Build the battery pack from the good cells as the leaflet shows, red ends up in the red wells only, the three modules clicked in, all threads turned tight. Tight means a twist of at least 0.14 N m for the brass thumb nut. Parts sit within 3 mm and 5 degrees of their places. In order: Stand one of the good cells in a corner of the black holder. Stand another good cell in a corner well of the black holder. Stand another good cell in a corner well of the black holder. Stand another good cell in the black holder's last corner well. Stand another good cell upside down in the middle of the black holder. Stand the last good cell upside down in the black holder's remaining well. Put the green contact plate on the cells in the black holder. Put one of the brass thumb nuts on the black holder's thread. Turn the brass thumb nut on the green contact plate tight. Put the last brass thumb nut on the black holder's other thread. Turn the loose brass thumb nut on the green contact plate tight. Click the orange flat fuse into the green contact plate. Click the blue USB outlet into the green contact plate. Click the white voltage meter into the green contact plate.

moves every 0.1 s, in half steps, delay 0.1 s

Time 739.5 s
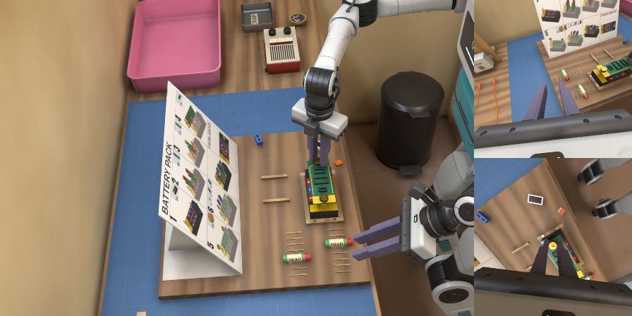C548 R527789505500600500580500440020e558722574 L539769426427567515520500598030e651711377

R500500500500506500500
R500500500500544500500
R500500500500590500500e501512497
R500500500500612500500
R500500500500616500500
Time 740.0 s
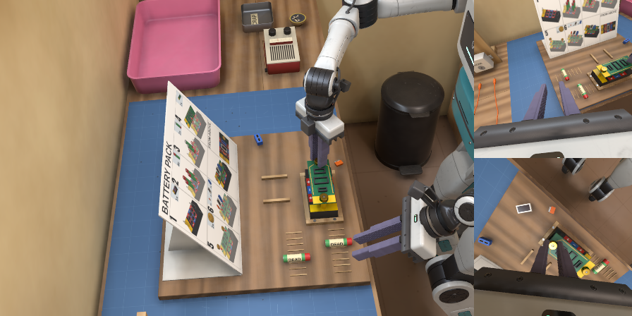C548 R527789505500600500545500411019e558723574 L539769426427567515520500598030e651710377

R500500500500616500500
R500500500500616500500
R500500500500616500500
R500500500500616500500
R500500500500616500500
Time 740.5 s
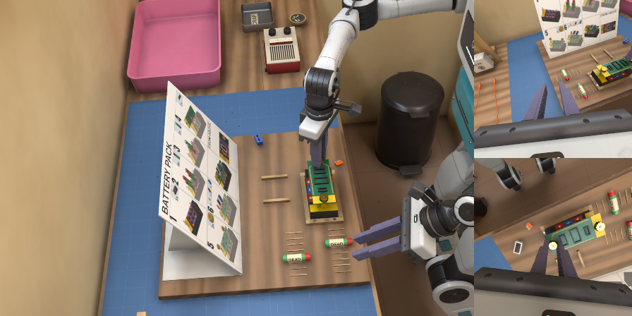C548 R527789505500600500441500419019e558725574 L539769426427567515520500598030e651710377

R500500500500616500500
R500500500500616500500
R500500500500616500500
R500500500500616500500
R502500499500616500500
